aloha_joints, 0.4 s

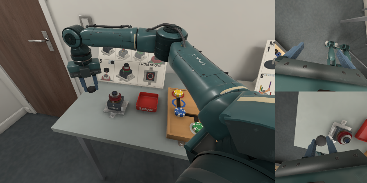R joints 102 26 -98 73 101 -91 64, 555 -149 971, 0 0 -100, -31 -95 0, 34. L joints -7 116 22 112 119 -93 29, 356 374 1073, 0 0 -100, 0 -100 0, 110. Torso joints 341. Base. Head -37 38. Camera 98 -52 1281, 62 -48 -62, -61 -79 0
[-0.121, 2.026, 0.389, 1.948, 2.082, -1.621, 0.510, 1.00, 1.776, 0.461, -1.709, 1.267, 1.759, -1.586, 1.113, 0.31, 0.341, 0.000, 0.000, 0.000, -0.654, 0.666]

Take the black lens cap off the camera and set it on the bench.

[-0.121, 2.026, 0.389, 1.948, 2.082, -1.621, 0.510, 1.00, 1.691, 0.377, -1.779, 1.174, 1.738, -1.465, 1.483, 0.21, 0.341, 0.000, 0.000, 0.000, -0.651, 0.666]
